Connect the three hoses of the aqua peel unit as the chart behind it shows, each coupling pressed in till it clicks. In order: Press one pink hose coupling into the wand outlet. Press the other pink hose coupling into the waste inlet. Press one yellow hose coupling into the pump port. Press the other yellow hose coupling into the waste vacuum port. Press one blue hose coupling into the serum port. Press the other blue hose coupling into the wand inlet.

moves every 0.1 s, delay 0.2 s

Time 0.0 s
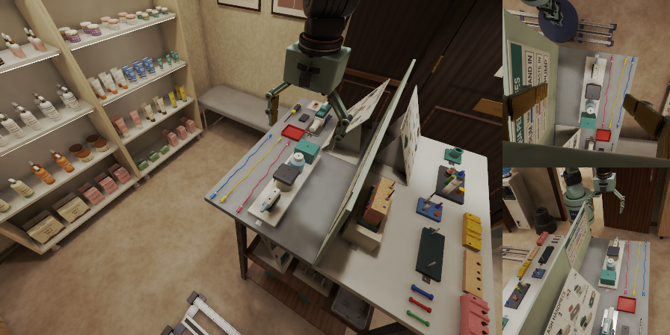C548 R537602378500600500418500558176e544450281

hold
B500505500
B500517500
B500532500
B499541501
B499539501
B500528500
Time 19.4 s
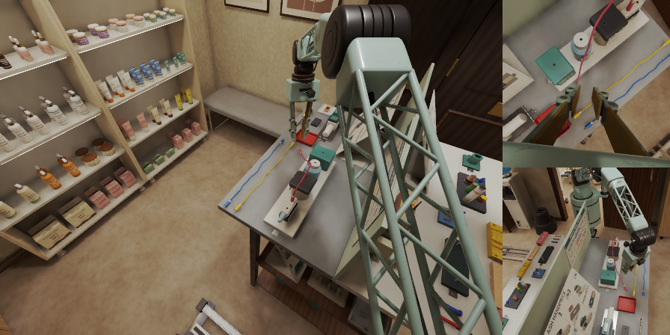C548 R558661452502598479401500490031e554532361

R515518525512507500500
R510519517507504500500
R505513509
R502505503
hold
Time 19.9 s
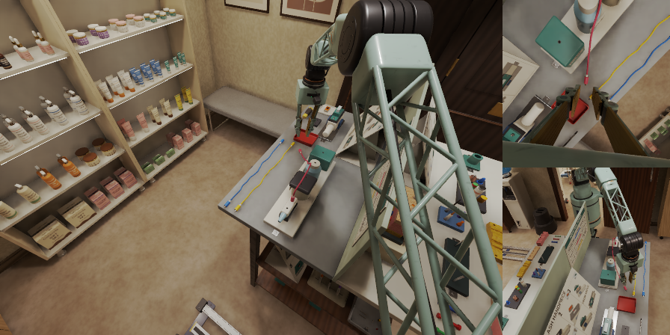C548 R565669465499600496400500503031e559535361

hold
R500500500501500500500
hold
R500505496500500500496
R500514488
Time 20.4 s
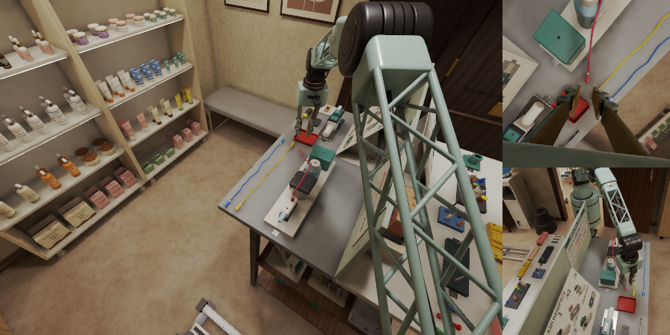C548 R565669465500600498400500503031e559533361

R500523483500499500500
R499529483
R499532487499499500500
R500531493
R500524497500500500493
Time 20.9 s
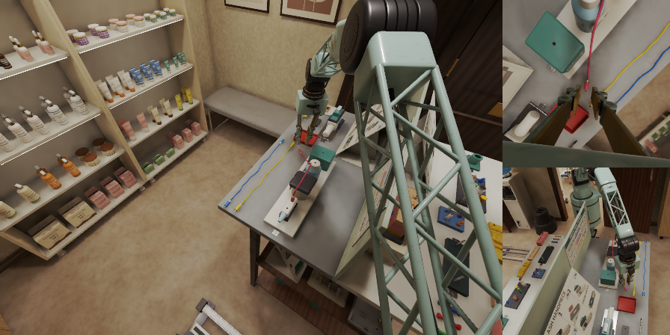C548 R565680459500600498400500502027e559533361

R500518499
R500510499
R500504500
hold
R500500500500500500479
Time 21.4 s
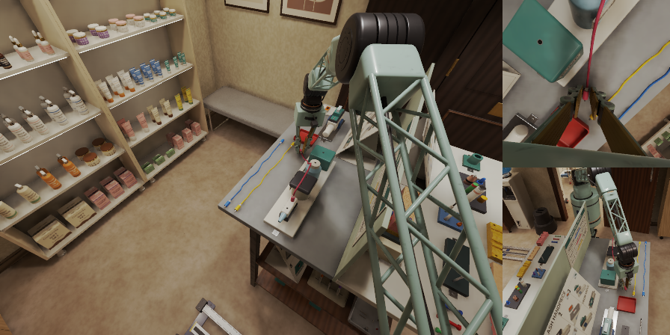C548 R565690457500600497400500502020e559538363

hold
hold
hold
hold
hold
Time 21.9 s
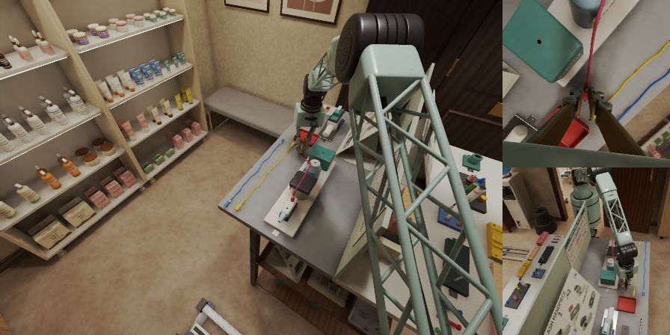C548 R565690457500600497400500502013e559538363

R499488499
R498476496498498500500
R495466491493494499500
R492468488488490499500
R491472486485488498500
R490475485484488498500
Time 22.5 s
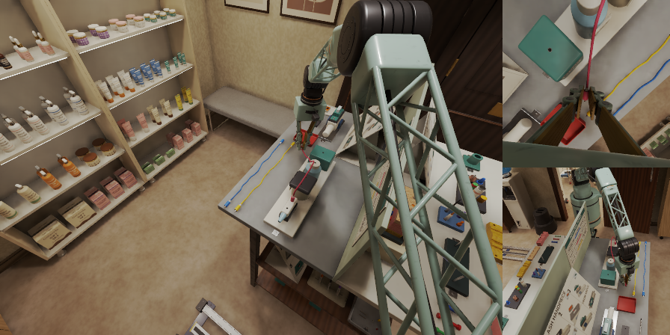C548 R563676453501599488400500491013e557533361

R489480484483488497500
R489482482483487496500
R488484481484487495500
R488484481484487494500
R487486480484487494500
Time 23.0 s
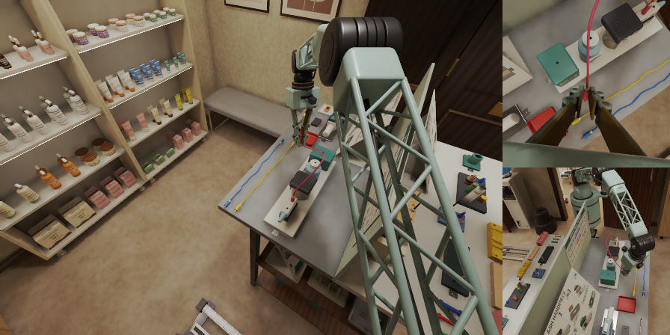C548 R557665444512593465405500468013e549541365

R486487479484487493500
R487488478484487492500
R487489478485487491500
R487490477485487490500
R486491475486487490500
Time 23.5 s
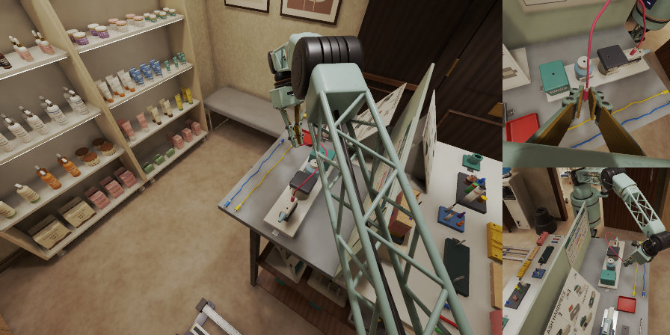C548 R550658433533579449416500446013e535549367

R487493475486487489500
R488492474487487489500
R489493474488487489500
R491495473489487488500
R494497473489487488500
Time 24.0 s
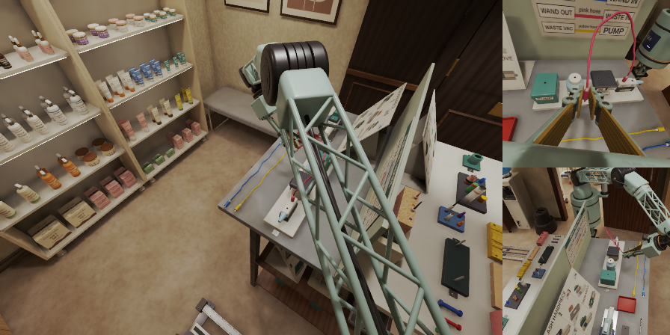C548 R544654421556562444429500429013e518550364

R496498472490487487500
R500500472491487487500
R504503472491487487500
R512507473492488488500
R518510474494490489500
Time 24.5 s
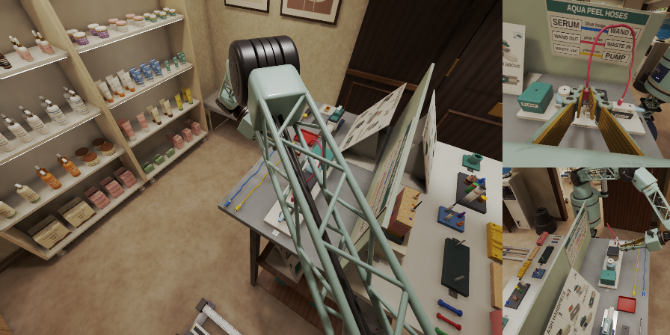C548 R544654406580537453449500414013e503546359

R520511480497494494500
R518511488499498498500
R511507494
hold
hold
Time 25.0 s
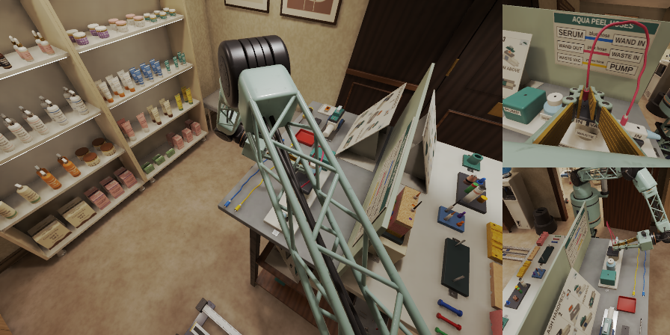C548 R552659397588526460458500409013e501546359

hold
hold
hold
hold
R500504500499500499500
R500508500499500498500
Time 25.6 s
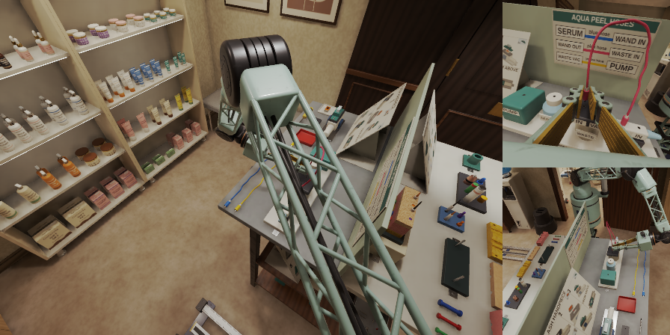C548 R552659397588526460458500409013e501546359

R500509500499500498500
R500507500
R500506500
R500506500
R500506500
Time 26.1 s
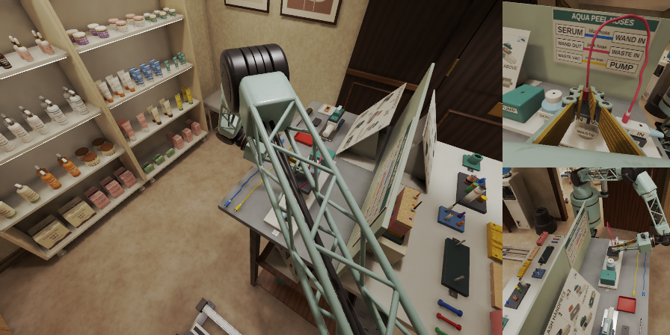C548 R552662397588524459458500409013e501551360

R500506500
R500506500
R500507500
R500508500
R501509500
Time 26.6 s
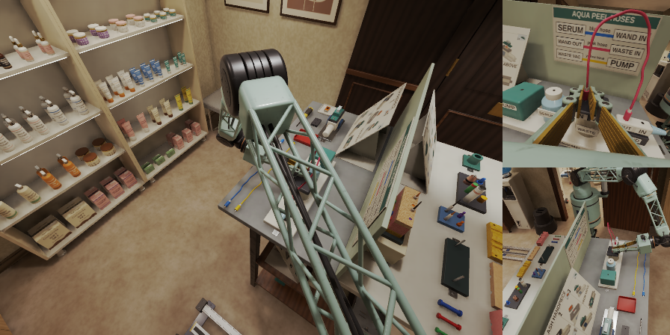C548 R552664397588523459458500409013e501554361

R501509500
hold
hold
R500503500
R500501500500500501513
hold
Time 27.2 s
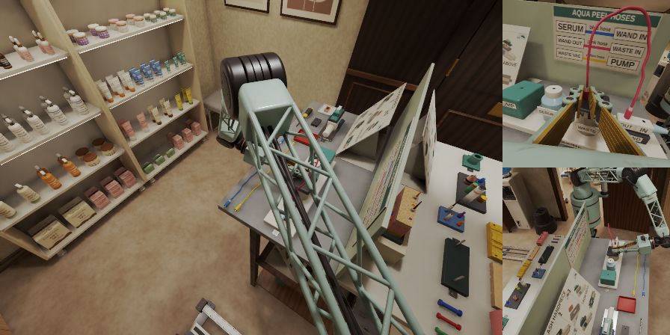C548 R552666397588523459458500409013e500554361

hold
R500500499501500501500
R499499500
R494498503
R488497506
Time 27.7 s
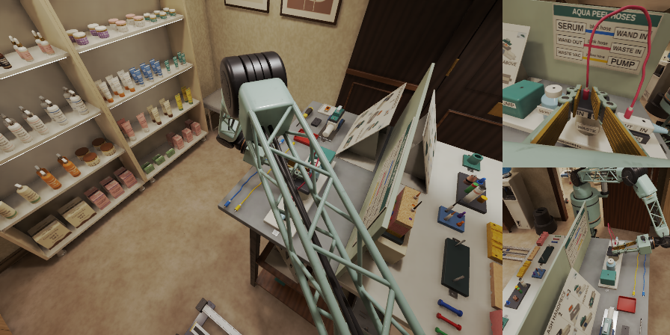C548 R552666397588524459458500409026e500553361

R481494512500501501500
R477491517501502503500
R479491522504505507500
R485492523506509511500
R492493522507511513500
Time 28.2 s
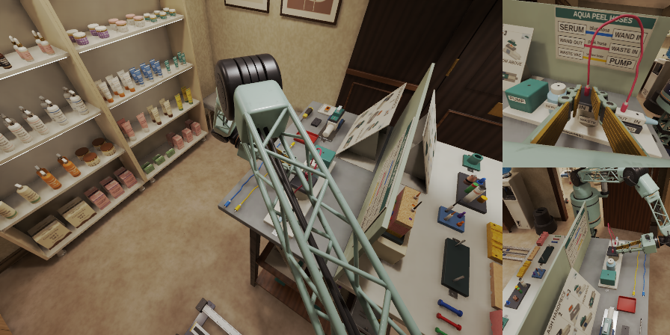C548 R543663403586528458456500410026e498555360

R496495520508512513500
R499496520509512512500
R501497521509512512500
R502497520509512512500
R503496520510512511505
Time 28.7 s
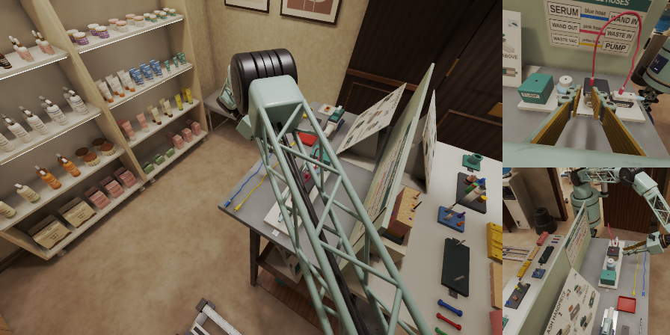C548 R540659415567552447438500421026e510553363

R504497521511513511500
R504498521511513511500
R505498520512513510500
R505498520512514509500
R506499520512514508500
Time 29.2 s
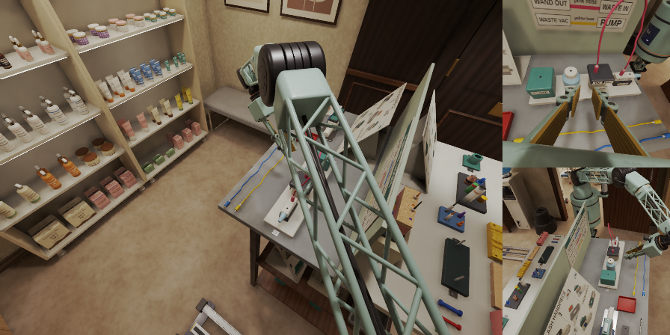C548 R541658426543572446422500437031e524549365

R507500521512514508500
R506499520513514507500
R507499520513515507500
R507501520513515506500
R508501521513515505500
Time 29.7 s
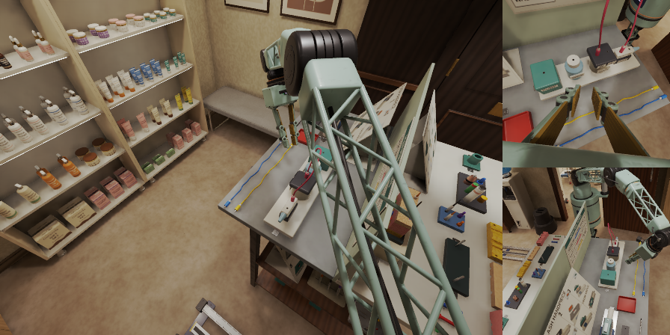C548 R544657438519588456407501462031e537542365

R506500520513515505500
R507501520513515504500
R508502520514515503500
R508501520514515502500
R508502519513515501500
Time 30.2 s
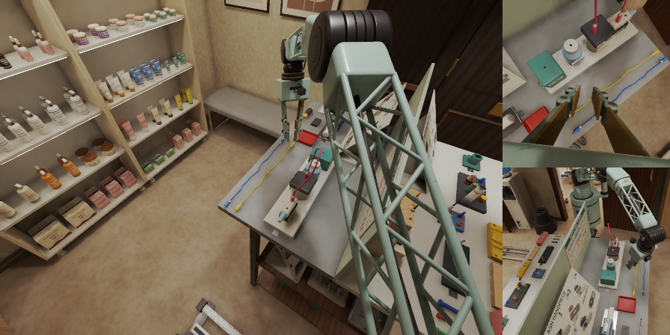C548 R548658449504596473401501489031e547534362

R507503520513516500500
R507504519513516500500
R508503519512516499500
R508504519512516498500
R507506518512516498500
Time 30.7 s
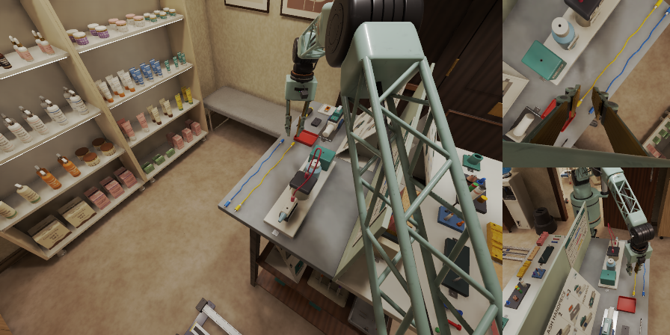C548 R552660459499600493402501518031e551526358

R506506517511516497500
R507507518511516496500
R507511519510516495500
R507513519509516495500
R506519516507512496500
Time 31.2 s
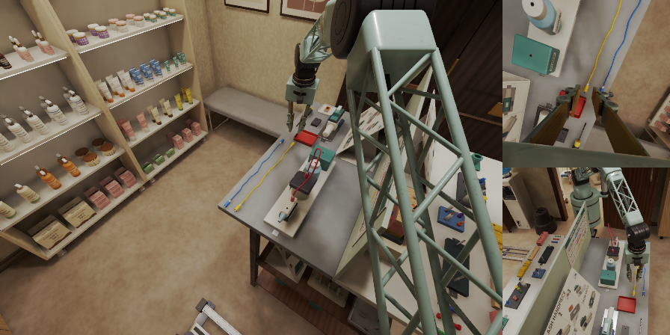C548 R556664469506599510412500547031e550524357

R505521512505507498500
R503515507503503499500
hold
hold
hold
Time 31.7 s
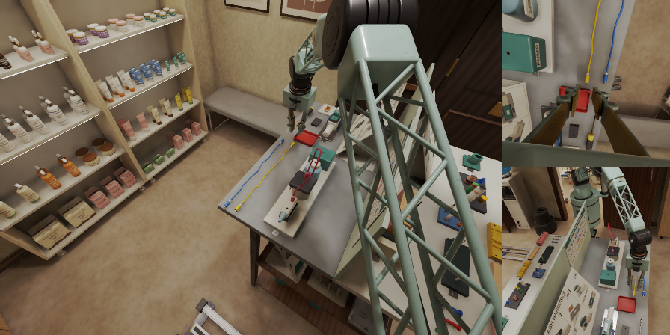C548 R558672474510598515418500558031e549529360

hold
hold
R498510496500500500496
R495521492500501500500
R494529491
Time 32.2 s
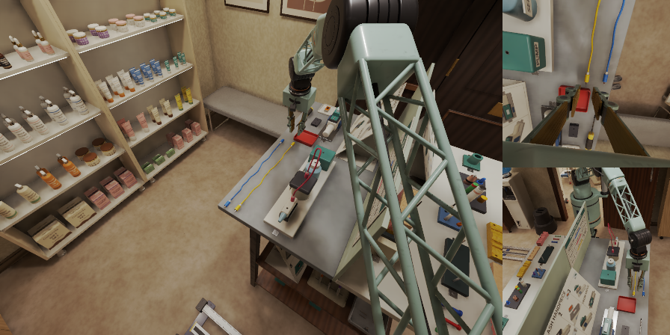C548 R558673474511598515418500557031e549529360

R495530494
R497529496
R499525498500501500493
R500517499
R500513500
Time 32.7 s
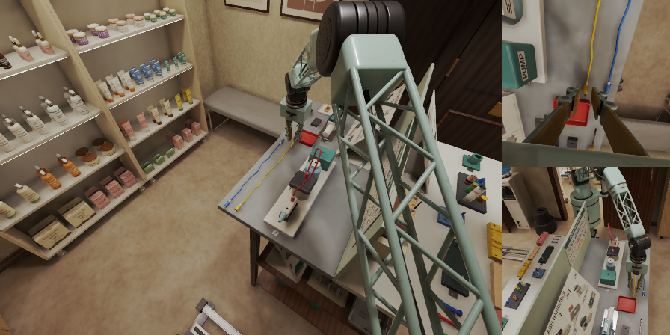C548 R556687471511598515419500558024e547535362

R500507500
hold
hold
R500500500500500500479
hold
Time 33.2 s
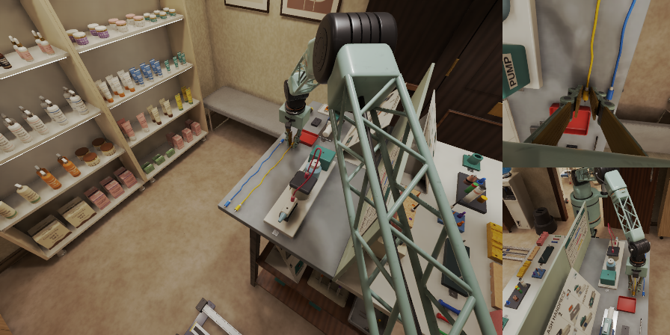C548 R556692471511598515419500559020e547537363

hold
hold
hold
hold
hold
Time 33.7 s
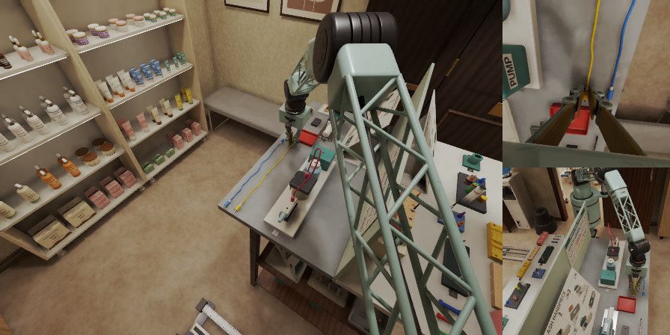C548 R556692471511598515419500559013e547538363

hold
R500488499500498500500
R500477498499496500500
R502473495497490502500
R503480494495485503500
R504485494494483503500
R504486494494482503500
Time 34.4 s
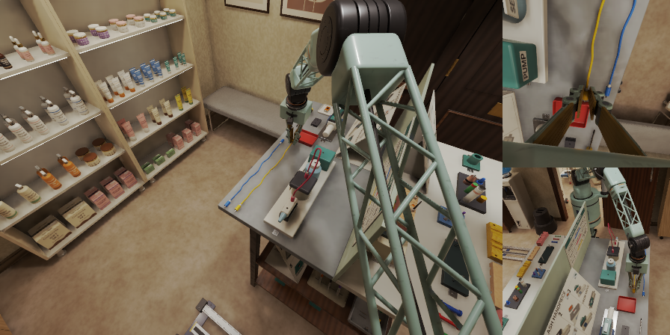C548 R556682469508599514412500547013e549531360

R504488495493482503500
R504488494492483502500
R503488493492483502500
R504489493492483501500
R504489493492483501500
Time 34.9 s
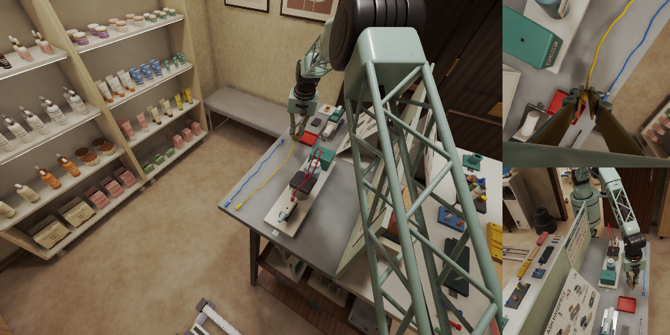C548 R558674466501600504401500515013e554531360

R503489494492483500500
R503489493491483499500
R503489492490484498500
R503490492490484498500
R503491492490484497500
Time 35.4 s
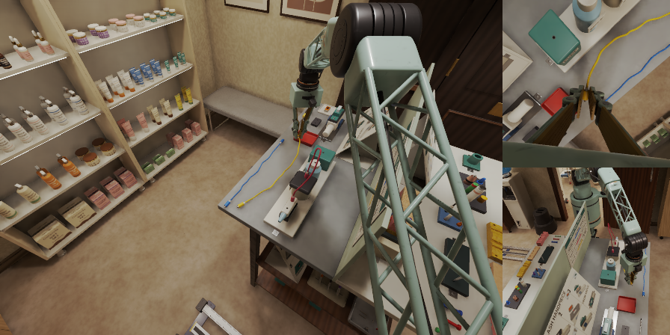C548 R560668462502599489401500483013e554536363

R503491492489484496500
R502491491489485495500
R502492490489485494500
R502492490489485493500
R503493490489485492500
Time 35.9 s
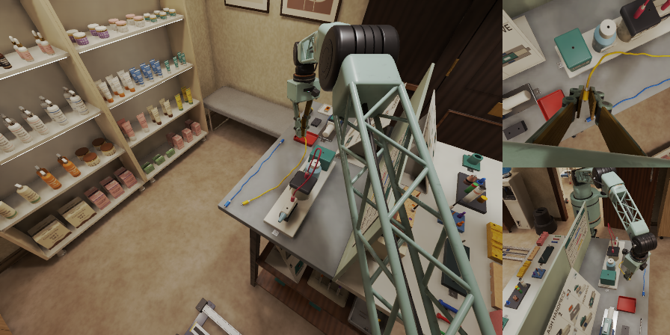C548 R561663457511596476409499458013e550546366

R503494490488485492500
R502494489489486491500
R503496490489486490500
R504495489489486488500
R504496489490487488500
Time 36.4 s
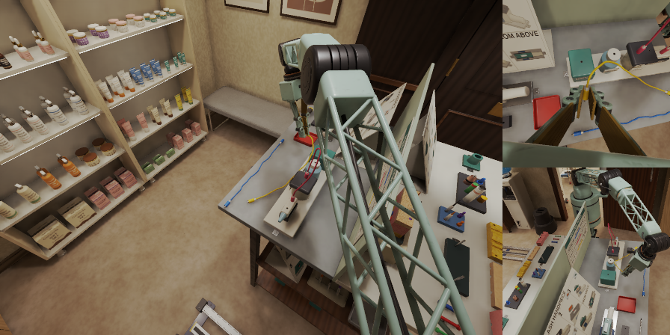C548 R563658452532587463426499433013e541554369

R504497489490487487500
R505497490490487486500
R505498490491488486500
R506499490491488485500
R507500491492488485500
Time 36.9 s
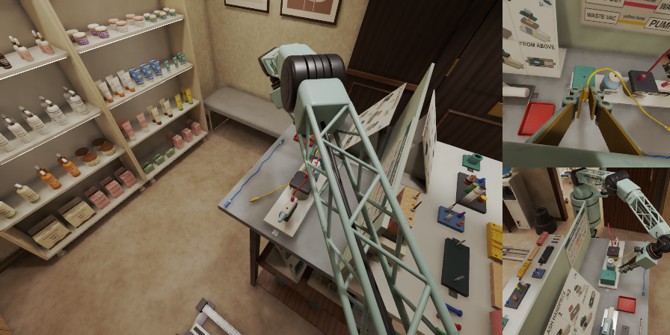C548 R565657446555573460442499419013e530558368

R507502492492489484500
R507503492493490484500
R508504493493490484500
R508504493493490483500
R510505493494490483500
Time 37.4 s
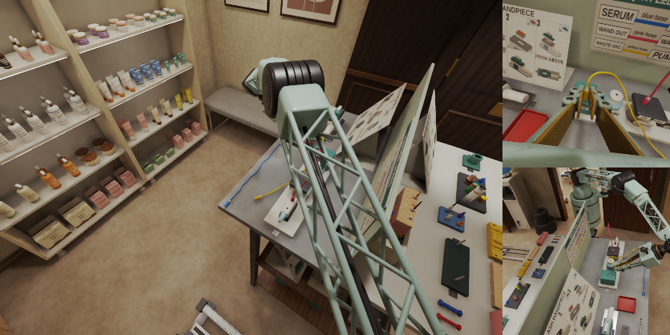C548 R569657442579550464459500409013e520562368

R513507492495491483500
R515509492496492484500
R517511493497495489500
R517511495498498494500
R512507497
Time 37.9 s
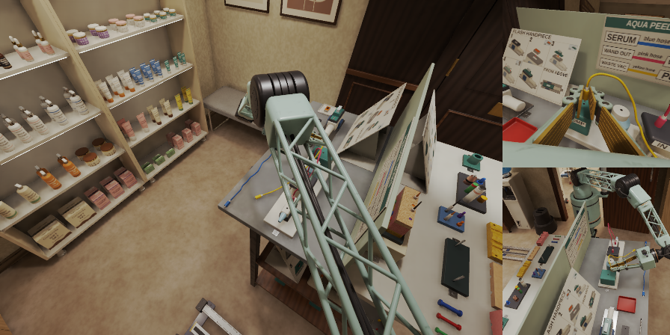C548 R576660437594522475474500403013e516569368

R504503499
hold
hold
R499505499500500498500
R498509499499500496500
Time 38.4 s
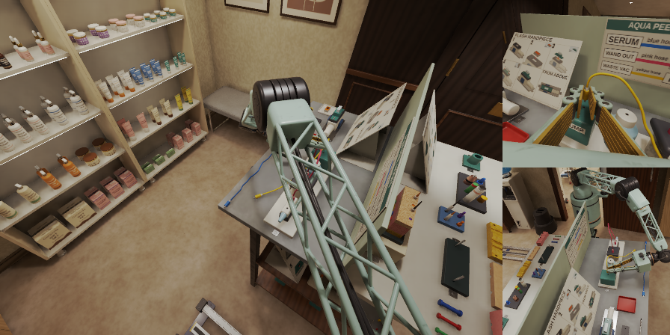C548 R580663436595519475475500403013e517570369

R499509500
R500507500
R500506499
R500506500
R500505500
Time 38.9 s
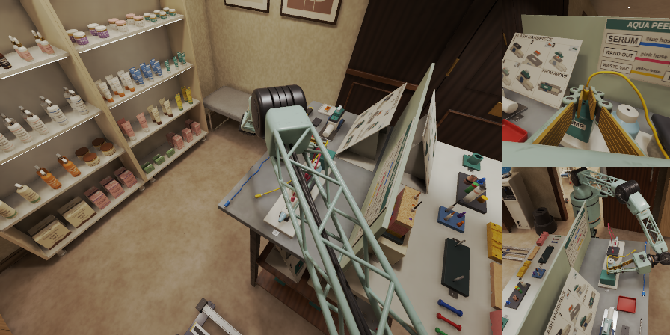C548 R579667436596515475474500403013e516577370

R500505500500500500500
R500507499
R500508499
R500509499
R500509499
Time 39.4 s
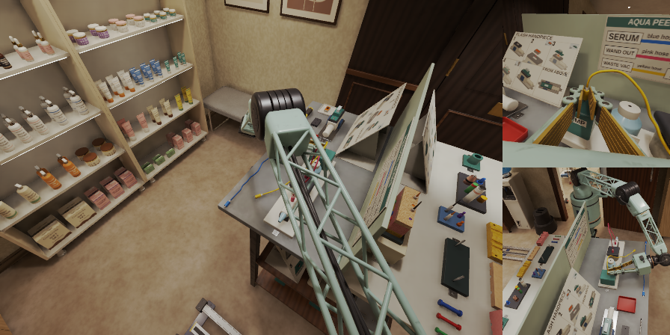C548 R579668436596514475475500403013e516580370

hold
R501507499
hold
hold
hold
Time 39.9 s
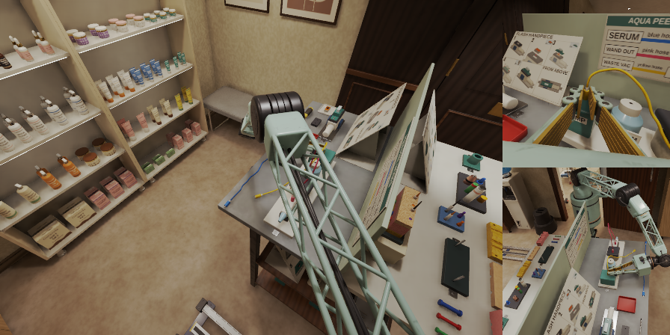C548 R579670436596514475475500403013e516581370

R500502499
R500501499500500501513
R500500499
hold
hold
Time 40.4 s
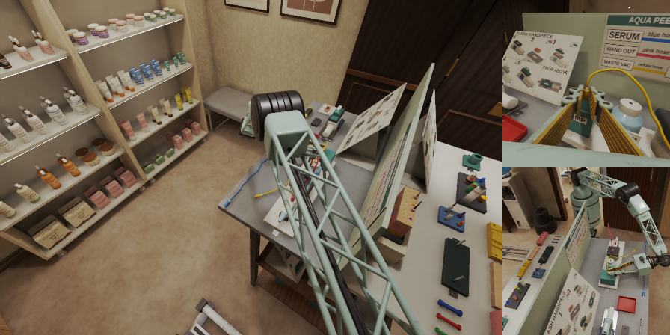C548 R579670436596514475475500403026e516580370

R499500500
R494499501
R487498503
R477496504
R470495503500499502500
